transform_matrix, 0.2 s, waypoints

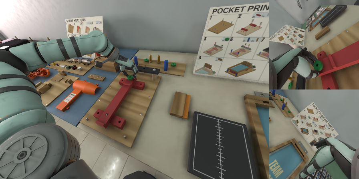R 540 -271 1085, 0 0 -100, 94 34 0, 81, tips 13 -10 103, 18 89 104, 3 90 105. L 488 344 926, 1 0 -100, -51 86 -1, 19, tips 5 -24 103, 20 -59 106, 5 -52 104. Base. Head 36 35. Camera 203 54 1251, 49 49 -72, 57 -81 -16
right matrix: -0.341 0.940 0.003 0.540 0.940 0.341 -0.002 -0.271 -0.003 0.002 -1.000 1.085; gripper: 0.081; thumb: 0.013 -0.010 0.103; index: 0.018 0.089 0.104; middle: 0.003 0.090 0.105
left matrix: -0.862 -0.506 0.005 0.488 -0.506 0.862 -0.003 0.344 -0.003 -0.005 -1.000 0.926; gripper: 0.019; thumb: 0.005 -0.024 0.103; index: 0.020 -0.059 0.106; middle: 0.005 -0.052 0.104
base: 0.000 0.000 0.000
head: 0.632 0.604

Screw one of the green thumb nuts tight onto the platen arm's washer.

right matrix: -0.348 0.938 0.004 0.539 0.938 0.348 0.004 -0.272 0.003 0.005 -1.000 1.085
left matrix: -0.866 -0.501 -0.004 0.484 -0.501 0.866 -0.004 0.342 0.006 -0.002 -1.000 0.926; gripper: 0.034; thumb: 0.010 -0.016 0.104; index: 0.020 -0.064 0.106; middle: 0.006 -0.064 0.104
